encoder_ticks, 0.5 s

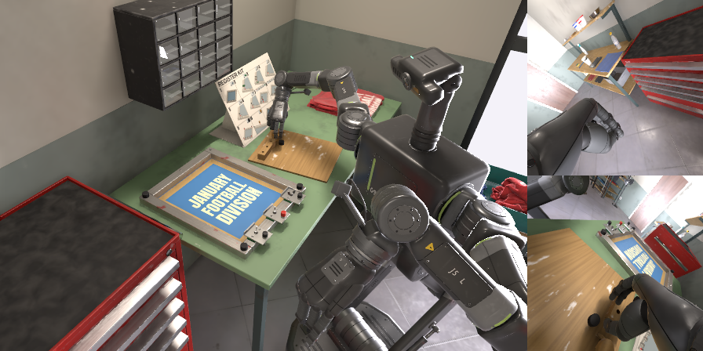R joints 89 125 -113 55 139 -91 -126, -27 -697 73, 1 0 -100, 68 73 1, 33, tips 15 23 125, 24 71 126, 6 70 126, -10 40 66, -21 39 60. L joints 105 49 -62 98 75 -100 44, 502 246 402, 0 0 -100, -100 0 0, 0, tips 13 -49 121, 21 -45 123, 5 -50 125, -12 -51 122, -28 -88 110. Torso joints 284. Base. Camera 780 520 975, -41 -67 -61, -87 49 5
3064,3469,758,2668,3630,1012,613,33,15,23,125,24,71,126,6,70,126,-10,40,66,-21,39,60,3238,2600,1342,3163,2899,907,2549,0,13,-49,121,21,-45,123,5,-50,125,-12,-51,122,-28,-88,110,284,0,0,2048

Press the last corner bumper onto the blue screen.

3094,3455,722,2601,3618,977,560,33,15,23,125,24,71,126,6,70,126,-10,40,66,-21,40,59,3238,2600,1341,3163,2899,906,2549,1,21,-82,98,19,-27,113,5,-38,118,-12,-51,122,-27,-87,110,284,0,0,2048
